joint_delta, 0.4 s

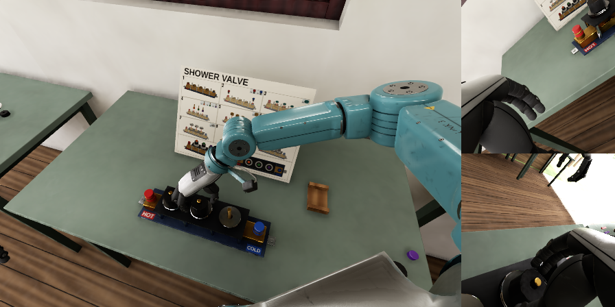R joints 75 34 -99 104 82 -40 -19, 388 -34 108, 0 0 -100, 8 100 0, 54, tips 15 13 125, 24 81 126, 6 81 125. L joints 54 99 -81 125 72 -25 7, 341 390 154, 0 0 -100, -90 44 0, 56, tips 15 -11 124, 24 -82 126, 6 -83 125. Torso joints 409. Base. Head -19 50. Camera 111 -25 621, 61 -20 -77, -32 -95 0

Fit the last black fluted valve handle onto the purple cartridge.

R562576524597574445464501t500499500i500500500m500500500 L500501500501500499501499t501501500i500500500m500500500 B500500500
